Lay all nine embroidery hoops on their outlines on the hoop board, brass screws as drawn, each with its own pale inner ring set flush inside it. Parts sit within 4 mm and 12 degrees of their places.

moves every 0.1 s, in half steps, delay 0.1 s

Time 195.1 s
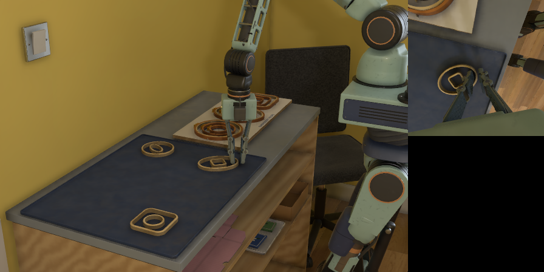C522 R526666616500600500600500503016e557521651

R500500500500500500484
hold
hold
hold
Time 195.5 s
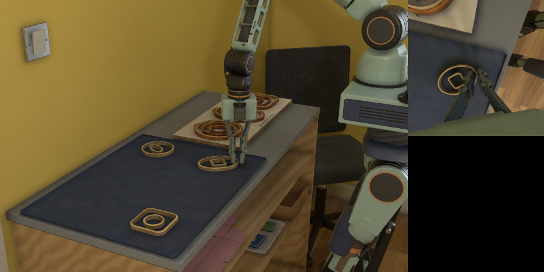C522 R526666616500600500600500503007e557521651

hold
hold
R500486500
R501470504
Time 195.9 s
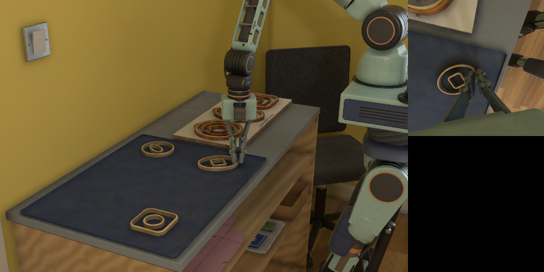C522 R526665616500600500600500503006e558521651

R504452516500504500500
R507442534500508500500
R513450563499514498500
R520466591499520498500
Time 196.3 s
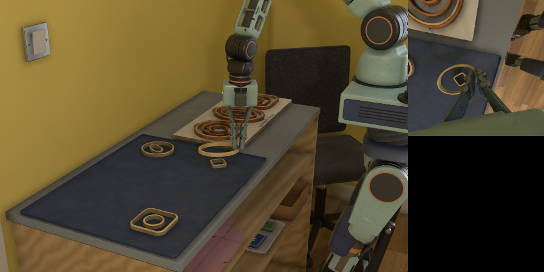C522 R528654623500600500600500497006e568513656

R521484605497524499500
R522492607499526498500e557498553
R522498607500524500500
R521500610502524499500
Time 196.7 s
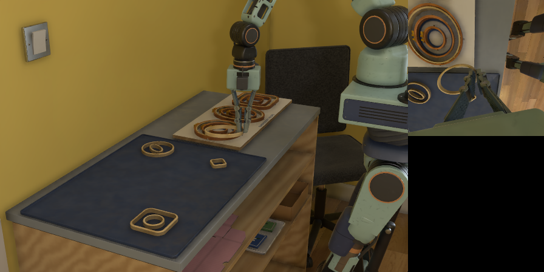C522 R532651646500600498598499479006e581511667

R521500610502524499500
R522500607499524498500
R524502607499524498500
R522502607502524499500
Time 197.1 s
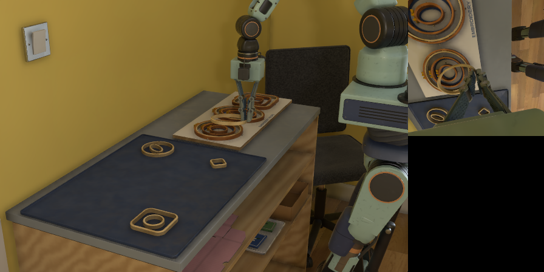C522 R537651669501600497592498462006e591513676

R522500607502524499500e541518534
R522500607502524499500e539522534
R521504601502524499500
R518510592502522499500
